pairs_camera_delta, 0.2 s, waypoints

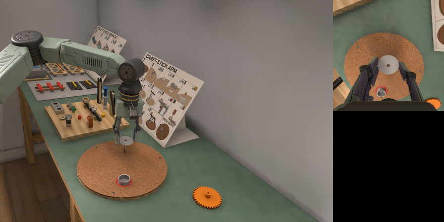R -142 92 910, -14 89 43, 94 -2 33, 52. Base. Camera 560, 13 -89 -44

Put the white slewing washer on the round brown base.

position x=-1 y=+6 z=+3 rotation rx=-0.1 ry=+0.2 rz=-0.2 grip=-8 | base forward=-1 left=+0 turn_left=+0.0
